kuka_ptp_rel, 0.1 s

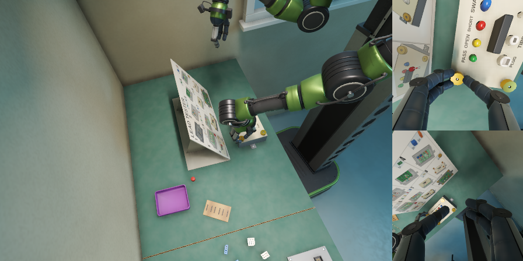R joints 31 -7 129 40 -105 123, 393 -332 347, 0 0 -100, -74 -68 0, 29, tips 0 -24 145, 12 23 146, -12 23 147. L joints -32 26 37 17 -99 25, 429 -33 64, 1 -1 -100, -100 7 -1, 14, tips 0 18 145, 12 -14 146, -12 -14 146. Torso joints 833. Base. Camera 724 365 926, -13 -51 -85, -92 38 -9

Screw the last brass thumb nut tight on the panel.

R: GRIP(29.4)
L: PTP_REL {A1 -1.64, A2 0.13, A3 -0.23, A4 -6.60, A5 -0.10, A6 -8.97}
L: GRIP(0.5)
